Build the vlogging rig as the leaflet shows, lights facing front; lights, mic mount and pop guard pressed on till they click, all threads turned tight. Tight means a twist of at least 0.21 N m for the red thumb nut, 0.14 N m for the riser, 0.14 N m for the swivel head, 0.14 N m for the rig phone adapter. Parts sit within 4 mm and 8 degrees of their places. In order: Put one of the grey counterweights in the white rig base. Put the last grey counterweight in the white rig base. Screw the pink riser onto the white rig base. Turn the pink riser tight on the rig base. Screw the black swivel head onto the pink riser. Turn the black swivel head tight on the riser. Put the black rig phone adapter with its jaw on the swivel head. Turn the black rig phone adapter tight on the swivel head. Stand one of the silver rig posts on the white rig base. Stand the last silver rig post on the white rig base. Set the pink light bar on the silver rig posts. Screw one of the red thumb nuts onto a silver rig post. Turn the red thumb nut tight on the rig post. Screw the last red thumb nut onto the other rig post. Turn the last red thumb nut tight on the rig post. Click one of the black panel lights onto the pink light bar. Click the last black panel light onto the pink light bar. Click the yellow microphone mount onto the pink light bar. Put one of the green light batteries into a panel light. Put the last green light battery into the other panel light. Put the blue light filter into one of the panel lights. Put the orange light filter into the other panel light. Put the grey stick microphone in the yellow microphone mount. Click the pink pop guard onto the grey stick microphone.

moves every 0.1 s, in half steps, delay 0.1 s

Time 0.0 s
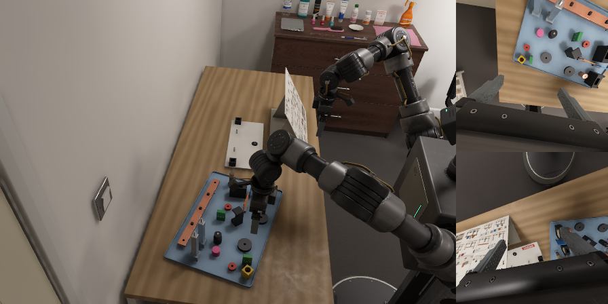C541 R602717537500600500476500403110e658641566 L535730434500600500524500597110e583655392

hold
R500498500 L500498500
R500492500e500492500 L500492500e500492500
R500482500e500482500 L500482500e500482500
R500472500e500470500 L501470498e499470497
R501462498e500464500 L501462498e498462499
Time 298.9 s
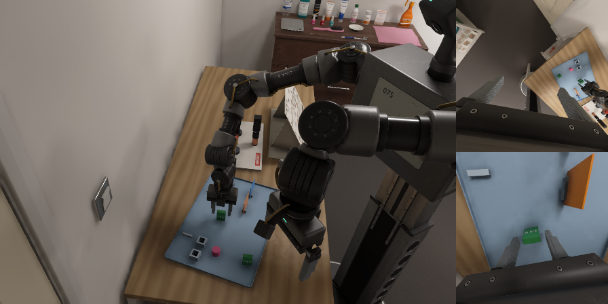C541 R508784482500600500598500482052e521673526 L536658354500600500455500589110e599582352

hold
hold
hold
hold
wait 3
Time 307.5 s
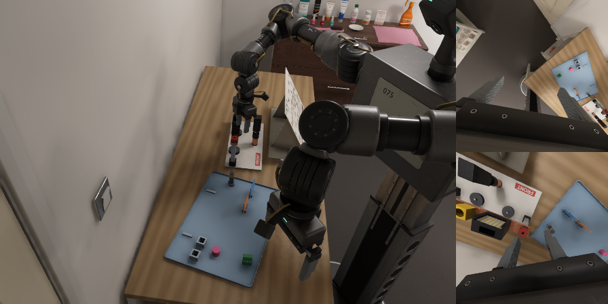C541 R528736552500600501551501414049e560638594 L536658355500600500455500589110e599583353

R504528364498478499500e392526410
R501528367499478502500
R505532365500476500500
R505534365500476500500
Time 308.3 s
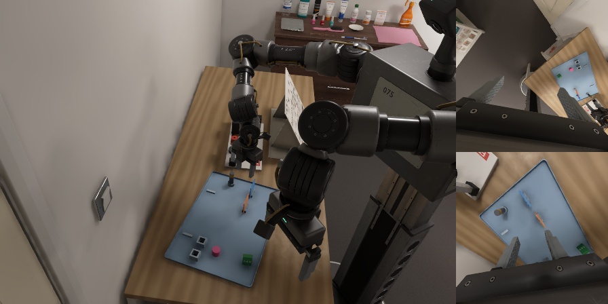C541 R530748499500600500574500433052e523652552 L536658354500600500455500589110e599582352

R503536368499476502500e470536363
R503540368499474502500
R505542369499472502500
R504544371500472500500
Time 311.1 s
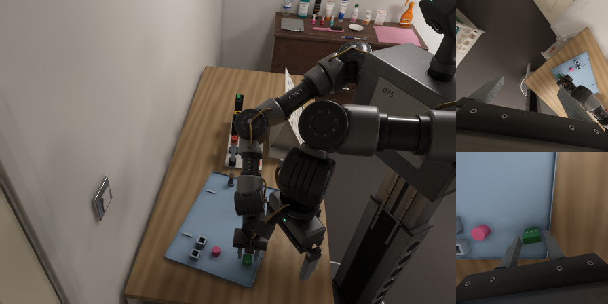C541 R531784433500600500599500488038e529677481 L536658354500600500455500589110e599582352

hold
hold
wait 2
R499476504500496500500
R500452514500488500500
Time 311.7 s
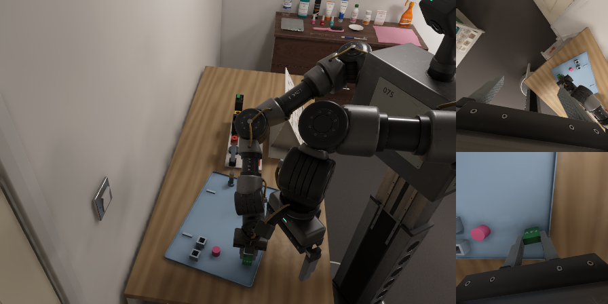C541 R532784433500600500599500488033e529677481 L536658354500600500455500589110e599582352

R495430547498468499500e454440551
R493424587500452500500
R492426614501450498500
R493432627501454498500
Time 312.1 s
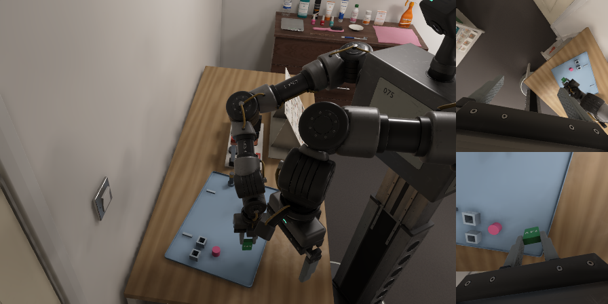C541 R531771443499600500599501510033e521668490 L536659354500600500455500589110e599582352

R494438630501460498500
R494442630501464498500e481440624
R494444630501468498500e491440626
R494446630501470498500e503442631
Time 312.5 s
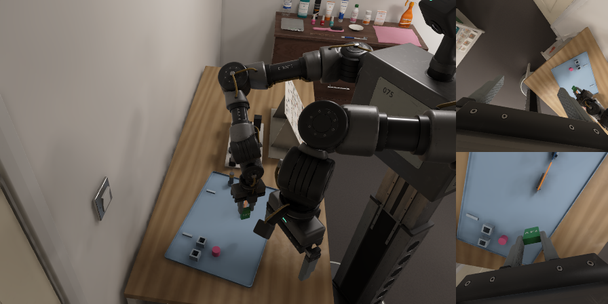C541 R529759469500600500593500536033e515656514 L536658355500600500455500589110e599582352

R491448633500470500500e516446635
R491450633500470500500
R492450636500470500500
R493452632500470500500
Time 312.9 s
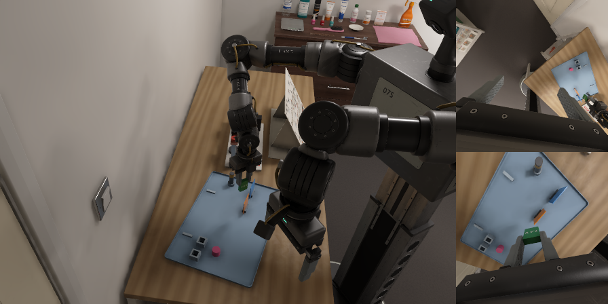C541 R527748494500600499584500555033e517645541 L536658354500600500455500589110e599582352

R493454632503472499500
R494456630503472499500
R493456632500470500500
R493456634500470500500
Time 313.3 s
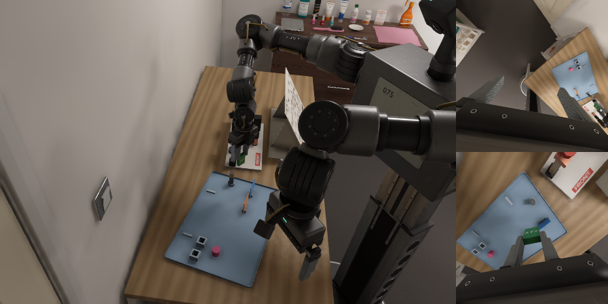C541 R526739520500600500571500570033e530638568 L536658354500600500455500589110e599582352

R492458636500470500500
R492460636502468501500
R492464636502464501500
R493466634503462499500
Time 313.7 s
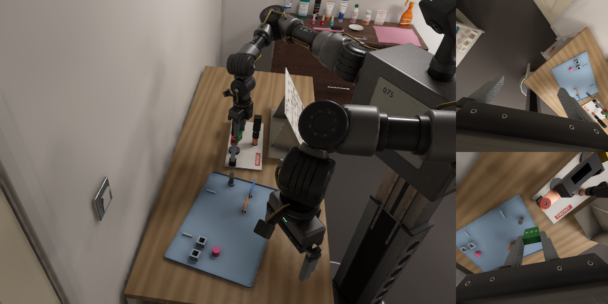C541 R524731547500600499555501584033e553637590 L536658355500600500455500589110e599582352

R491470633503458499500
R492476629502452501500e571500534
R493490601502450501500e546490521
R494504570502452501500
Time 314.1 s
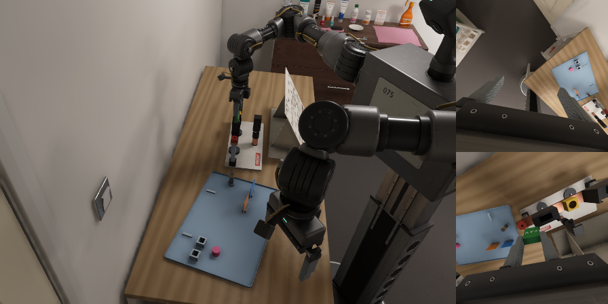C541 R523726572500600499528501596033e571638600 L536658355500600500455500589110e599582352

R494514539502468501500
R496518521
R499514509
R499508502
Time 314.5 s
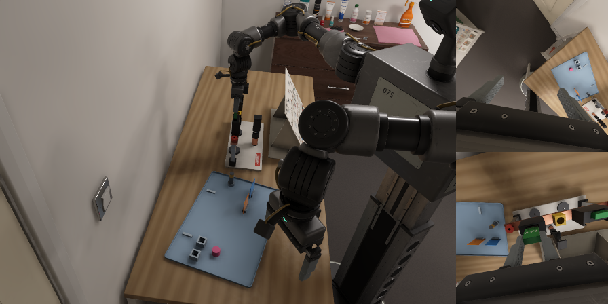C541 R522729580500600500510500599033e574637601 L536658355500600500455500589110e599582352

R500504500
hold
hold
hold
R501500498
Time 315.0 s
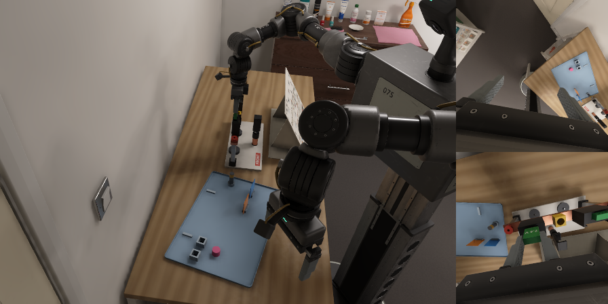C541 R522729580500600500510500599033e574637601 L536658355500600500455500589110e599582352

R501502498500502500500
R501506498
R500510500
R500512500
R502512501
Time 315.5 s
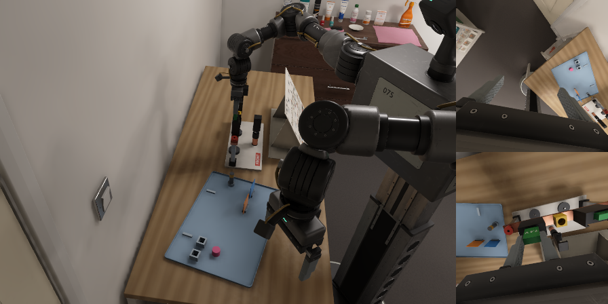C541 R522731580500600500511500599033e573637601 L536658355500600500455500589110e599582352

R500512500
R500512500
R501512498
R501512498
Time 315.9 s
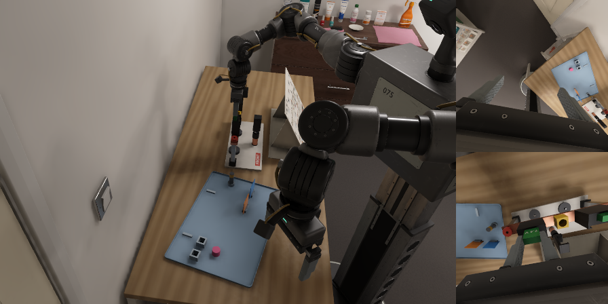C541 R522734580500600500511500599033e572637601 L536658355500600500455500589110e599582352

R500510500
R500510500
R500512500
R500512500
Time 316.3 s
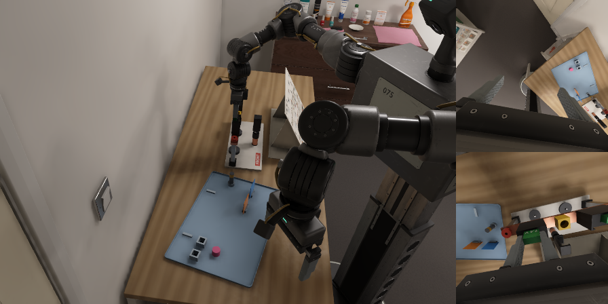C541 R522736580500600500511500599033e571637600 L536658355500600500455500589110e599582352

R500512500
R501512498
R503512499
R502512501
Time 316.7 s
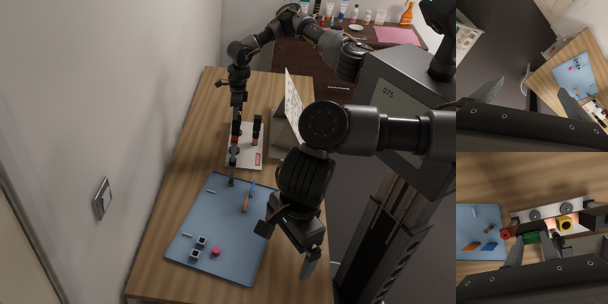C541 R522738580500600500511500599033e570637600 L536658355500600500455500589110e599582352

R500508500500500500513
hold
hold
R500500500
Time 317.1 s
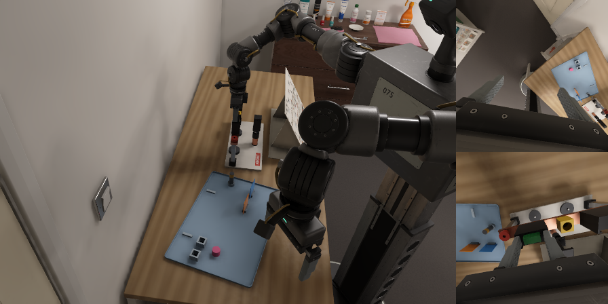C541 R522740580500600500511500599046e570637599 L536658355500600500455500589110e599582352

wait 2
R500476500
R504456493500502500500
R525458469500506500500
R548478438501512498514
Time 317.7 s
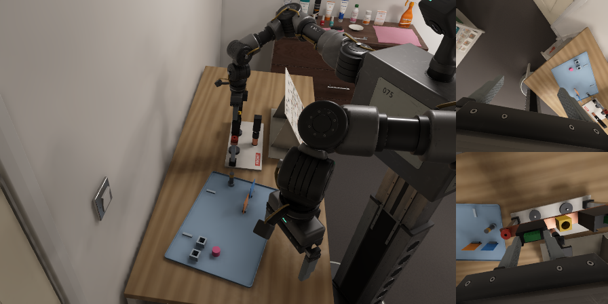C541 R522736580500600500512500599046e571637600 L536658355500600500455500589110e599582352

R561510411501512498500
R561536399500512500526
R555554395498510499500
R544560393498508499508
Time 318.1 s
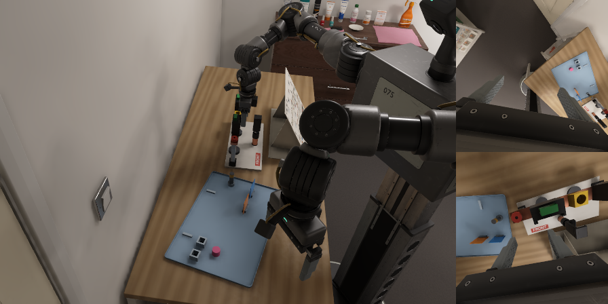C541 R532736565500600501519499598070e571637600 L536658355500600500455500589110e599582353

R534564393498508499500
R528566392500508500500
R519568391500508500500
R512570391498508499500e396552407
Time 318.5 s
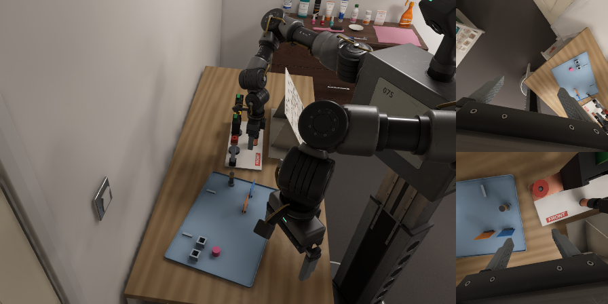C541 R540749544500600501525499597078e554641590 L536658355500600500455500589110e599582352

R504572395498510499500e405558397
R499572406499510502500e423560399
R497568428499508502500
R497558453500508500500
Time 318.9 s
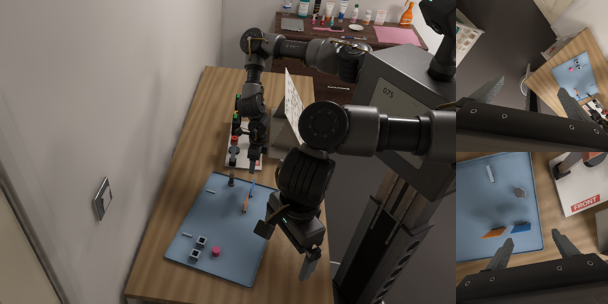C541 R541763524500600500531499595078e535653571 L536658354500600500455500589110e599583352

R499544476
R500532486
R499520494
hold
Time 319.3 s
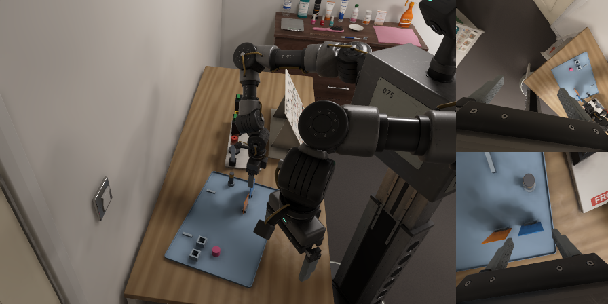C541 R541773517501600501534499594078e530660562 L536658354500600500455500589110e599582353

R500504500
hold
hold
hold
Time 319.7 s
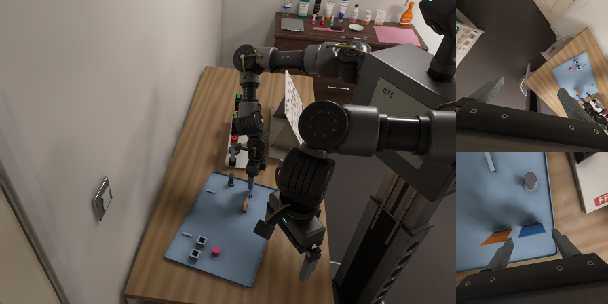C541 R541774517500600500534499594078e530661561 L536658354500600500455500589110e599583353

R500514500
R499530502499502502500
R500534500
R501526503
